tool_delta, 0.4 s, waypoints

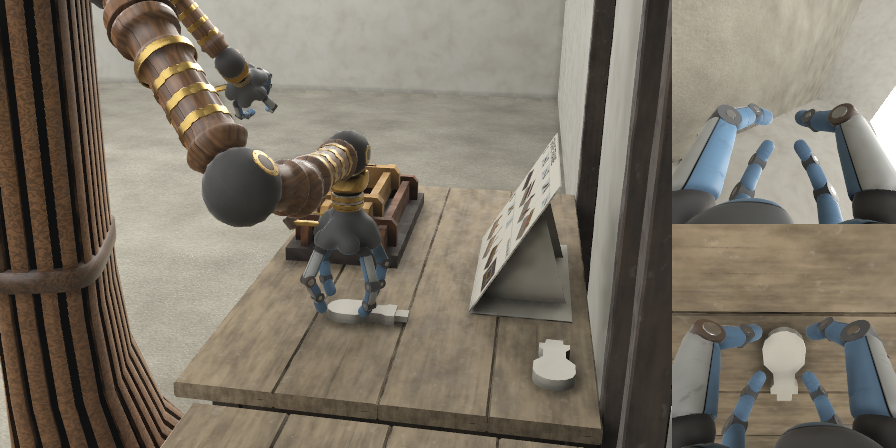R 19 681 1542, 0 100 0, 84 0 54, 91, tips 0 -55 179, 56 0 179, 0 56 178, -56 0 179. L -234 520 2625, 18 53 83, -81 -40 43, 51, tips 0 35 179, 36 0 179, 0 -36 179, -35 0 179. Base. Camera 1500, 0 33 94, 100 0 0

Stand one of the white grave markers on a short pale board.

R499500522500500500484t500510500i490500500m500490500r510500500 L500500500500500500501t500500500i500500500m500500500r500500500 B500500500
